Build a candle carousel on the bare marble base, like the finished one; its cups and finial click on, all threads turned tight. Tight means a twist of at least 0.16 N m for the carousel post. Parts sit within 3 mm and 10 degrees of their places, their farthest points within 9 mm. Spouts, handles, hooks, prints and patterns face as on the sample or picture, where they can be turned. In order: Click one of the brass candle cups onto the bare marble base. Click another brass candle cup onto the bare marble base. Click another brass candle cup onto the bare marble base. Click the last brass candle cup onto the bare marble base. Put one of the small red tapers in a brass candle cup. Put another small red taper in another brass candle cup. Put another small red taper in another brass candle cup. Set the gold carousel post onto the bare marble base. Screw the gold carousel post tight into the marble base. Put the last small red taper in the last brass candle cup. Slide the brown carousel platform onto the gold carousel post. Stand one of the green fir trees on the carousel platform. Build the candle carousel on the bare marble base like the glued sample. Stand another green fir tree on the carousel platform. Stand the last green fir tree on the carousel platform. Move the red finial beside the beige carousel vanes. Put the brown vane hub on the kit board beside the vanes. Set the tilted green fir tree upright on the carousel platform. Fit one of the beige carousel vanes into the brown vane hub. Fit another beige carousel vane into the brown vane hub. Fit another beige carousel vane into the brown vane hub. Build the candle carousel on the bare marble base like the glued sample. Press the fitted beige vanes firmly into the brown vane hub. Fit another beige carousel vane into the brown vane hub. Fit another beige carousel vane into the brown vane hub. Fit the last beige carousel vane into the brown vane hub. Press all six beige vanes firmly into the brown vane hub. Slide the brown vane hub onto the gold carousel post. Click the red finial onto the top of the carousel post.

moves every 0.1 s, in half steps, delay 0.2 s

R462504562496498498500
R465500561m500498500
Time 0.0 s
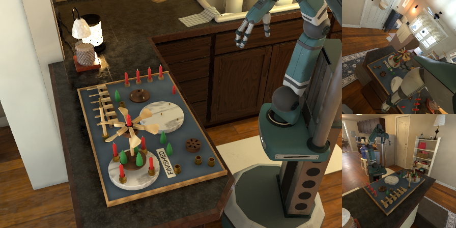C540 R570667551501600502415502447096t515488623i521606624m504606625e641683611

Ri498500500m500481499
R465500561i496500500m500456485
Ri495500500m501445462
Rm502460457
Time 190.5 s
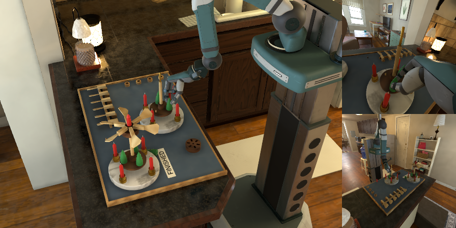C540 R498745567469586459417497555002t516533624i516556625m507545563e531615575

R496500516500504500500
R494500521500506500500
R489500526498506499500
R485502526500506500500
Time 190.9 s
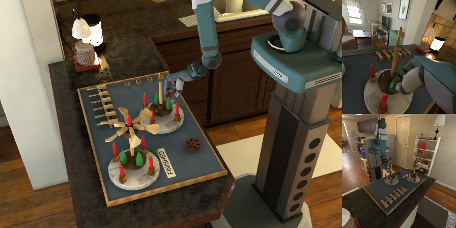C540 R497745569469586460418497557002t516533624i516555625m507545563e532614576

R479502523500506500500
R473502518t503518494i503487494
R470504514
R472504511502502501500
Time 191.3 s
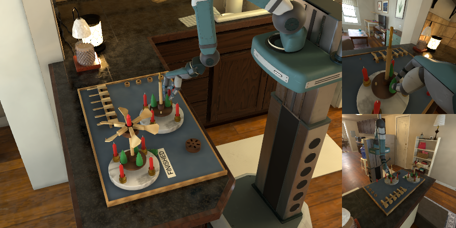C540 R495744574468586461420498560001t513534624i516554625m507545563e532613579

R477504506t508516495i501485494
hold
Rt510512497
Rt502505498i501493497
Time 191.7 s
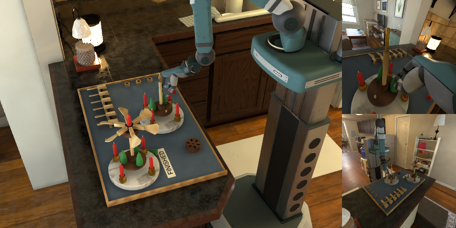C540 R491744576468587462421498561000t512539622i516554625m507545563e533613580

Rt501500500i500499499m500499502
R499506502i500499500m500499504
Rt500496501i499504501m500499511
Rt500501500i500498500m500499508
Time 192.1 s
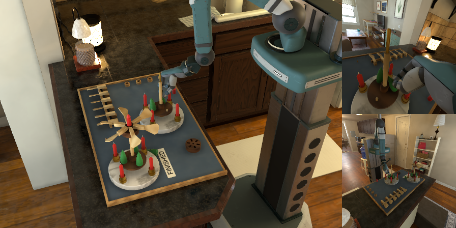C540 R491744576468587462421497561000t515539622i517551624m507545564e532613580

Rm500500503
hold
Rt500503500m500500498
Rm500500498
R500500500
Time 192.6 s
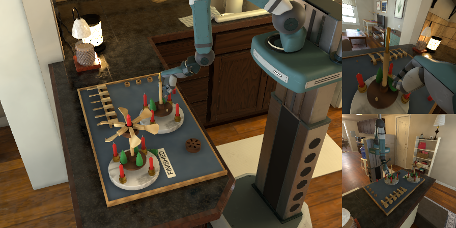C540 R491745576468587462421497561000t515539623i517552625m507544571e532613580

hold
Rt501504499i501496499
hold
R500500500t500503499
hold
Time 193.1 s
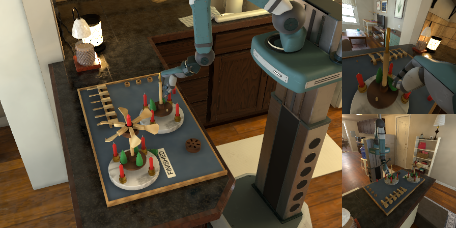C540 R491744576468587462421497561000t515540623i517552625m507544569e532613581

Rt500504499i500495498
Rt501505499m500500499
Ri501494498m500500498
Rt501504499i501497499m500500499
R498504499t500496500i499505500m500500502
Rt500489501i499513501m499500506
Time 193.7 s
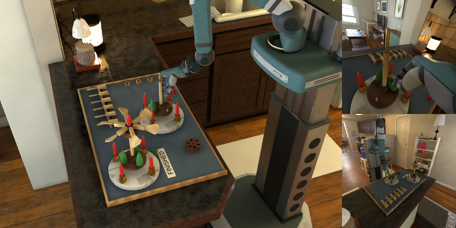C540 R491744576468587462421497561000t515540624i517551625m507544568e532613581

Rt499487501i498515501
Rt500488501i499512501m500500503
Rt500495500i499505500m500500501
hold
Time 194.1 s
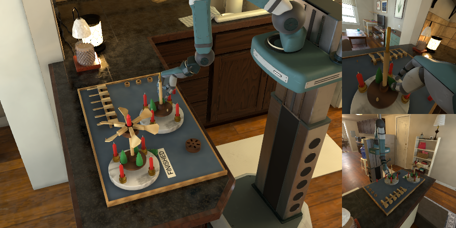C540 R491745576468587462421497561006t515531624i516562625m506544573e532614580

hold
hold
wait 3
R500496500
R500490500
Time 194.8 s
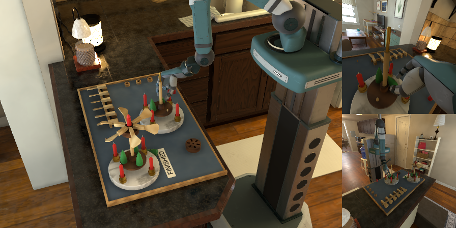C540 R491745576468587462421497561014t515526624i515566625m506544574e532614580

R500470500
R500446500
R500422500
R500404500
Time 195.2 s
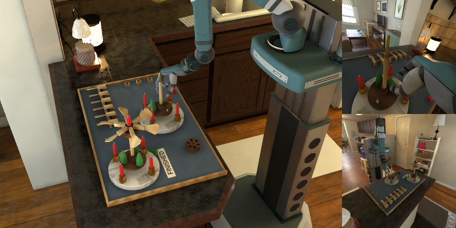C540 R491740576468587462421497561014t515526624i515566625m506544574e534611580

R500394500
R500390500
R499396497
R500404496502498501500t500501500
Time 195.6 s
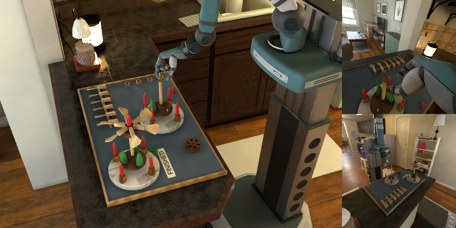C540 R491720576468587462421497561014t515526624i515566625m506544574e551593579

R497424487506492501500
R496446478512484499500i500499500
R496474469516476499500t500501500
R494498463519472498500
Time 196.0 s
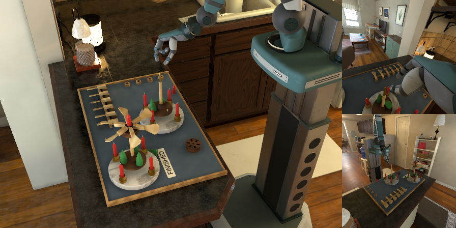C540 R491701574469588463418495558013t515527624i515566625m506544574e572581577

R493516461521470499500t500503499i500497499
R494528459522470500500t500501500i500499500
R495536457521468502500t500502500i500498500
R495538457521468502500t500507498i501493498m500500498
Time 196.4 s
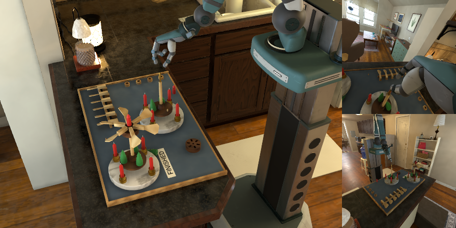C540 R490701567476593471408489538010t515529624i515564625m506544574e574580575

R495538457521470502500t500502500i500497500m501500500
R497540456520470501500t500499501i500501501m500500501
R497538456521470504500t500499501i500501501m500500501
R496538458521470504500t500499500i500501500
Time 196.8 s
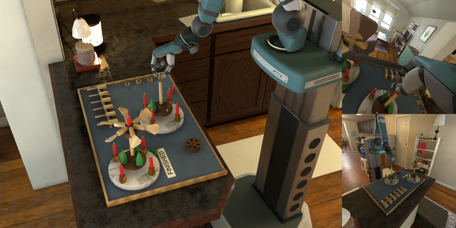C540 R489710559481596482402483514005t515532623i516561625m507544573e565584572

R496540458521470504500
R497540456522468505500t499500500
R497538456521468506500t500500501
R499538457520470505500
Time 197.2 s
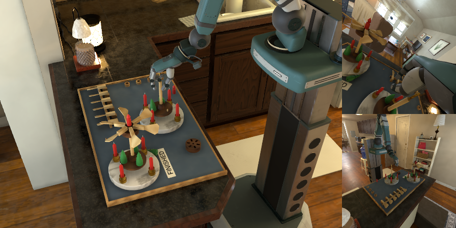C540 R488718550482598493403481489007t515531624i516562625m506544574e557589567

R499540457520470505500t501503499i500498499
R499540457521470506500t501509497i501492498m500500498
R497540456521468506500t500504499i500498500m499500500
R499540457521470506500t500507499i500495499m500500498
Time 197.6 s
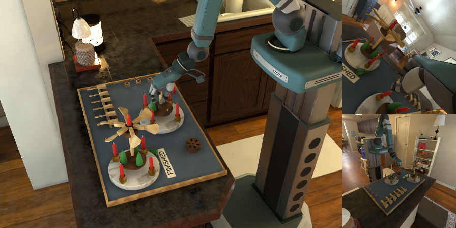C540 R488727542478597504409481463005t515533624i516561625m506544574e550595561

R498540459521470508500t499498501i499502501m500500501
R499540457521470508500t500504499i500496499m500500499
R499542457521470508500t500495501i500503501m500500502
R499542457521470508500t500497501
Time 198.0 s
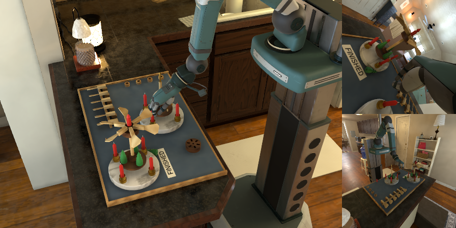C540 R487735534471595514421484441000t515537623i516558624m506543573e544603554

R501542458520470510500t500499501i500501501m500500501
R501540458520470510500t500506499i500495499m500500498
R501540458520470510500t500502500i500498500m500500499
R501542458520470510500t500498501i500501501m500500501
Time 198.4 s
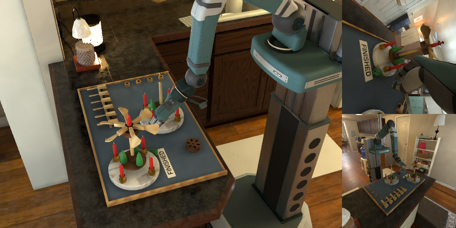C540 R486744525461590521437490423000t515536624i516558625m506544574e539611547

R500542464518474509500
R501538471514480507500m500500501
R503530481509488504500t500499500
R503518490503494504500
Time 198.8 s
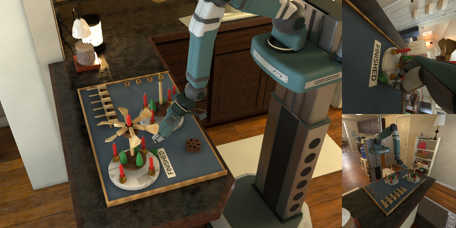C540 R485753517450583524455498411000t515536625i516558626m506543574e537620540

R500508496
hold
hold
hold
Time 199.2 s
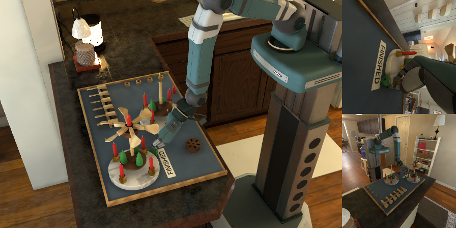C540 R485756515447582524459500409001t515535624i516558626m506543574e535624538

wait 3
R499504502
R501508503
R500512500501500498500
R500516500
R500518500
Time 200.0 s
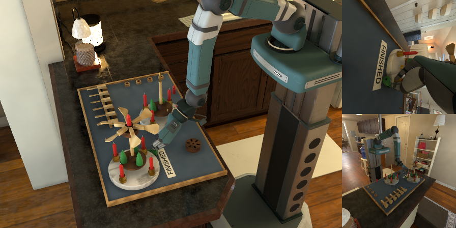C540 R485758516448582524458500409001t515535624i516558626m506543574e535625538

R500518500
R500512500
R502508501
R500504504497504496500
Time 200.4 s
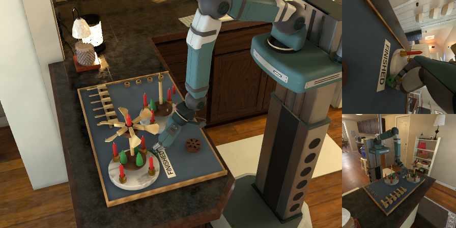C540 R485761516448582524458500409001t515535624i516558626m506543574e534628537

R497500505495508493500
R496498509493514487500
R494498513491520482500
R495498515488524479500i499500499
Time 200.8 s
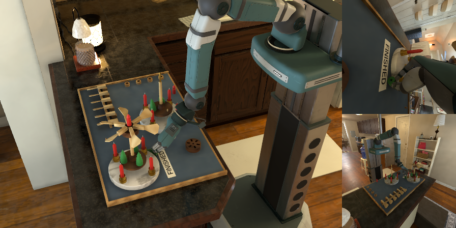C540 R485762516452584524455500411001t515535624i516558626m506543574e533629537

R494500517488526480500
R494500517487526482500
R495500515487528482500
R495502515487528482500
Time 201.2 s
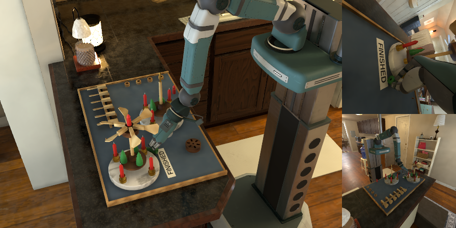C540 R485761519469592523439500420001t515535624i516559625m506544574e533626540

R493502514486528484500
R495504515485528486500i499502501
R496504513484528487500
R496504513484528487500
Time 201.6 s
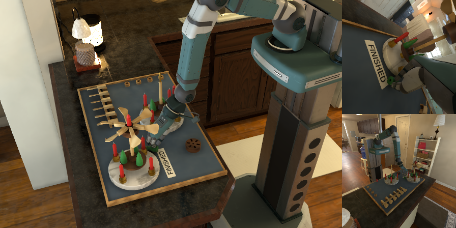C540 R485761521485597517424500435000t515535624i516556624m506544574e533624543

R494506513484528487500i499505502
R495506511483528489500i499506502
R497506510482528491500
R497506510482530491500i499507502
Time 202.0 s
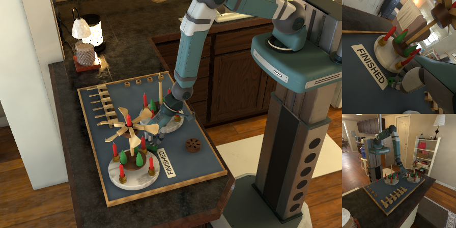C540 R484761523496600508412500452000t515535624i516555625m506544574e532624545

R497506510481530493500i498507502
R498506508480528495500i498508502
R496506507482528496500i498509502
R497506505480528495500i498509502
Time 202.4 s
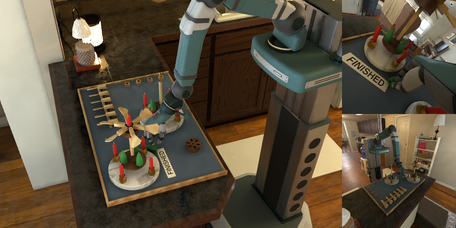C540 R484761524501600494404500472000t515535624i516555625m506544574e532624547

R499508506479528496500i498508501
R502508505479528498500
R502508505479528498500
R500508504478526500500i499505501
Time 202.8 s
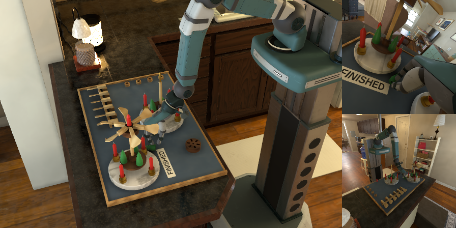C540 R484761524501598479400500493001t515535624i516559626m506544574e531624548

R500506504477526502500
R500506504477524502500i499504501
R502506505479522503500i499503501
R503504504484516501500i499502501
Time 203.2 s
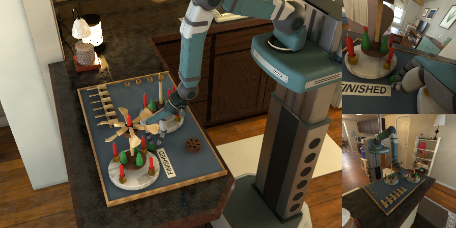C540 R484761525495593463401500513002t515535624i515561626m506544574e529627548

R500504500490510502500
R500504500i500501500
Ri500501500
R500502500500500500500i499500500
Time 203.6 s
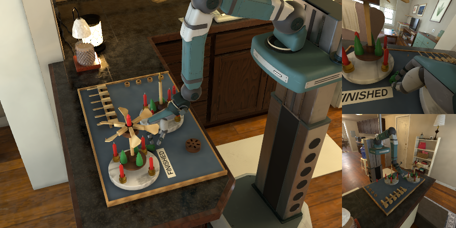C540 R484761525489588454403500523002t515535624i515561626m506544574e528629549

hold
Ri500499500
hold
Ri500499500
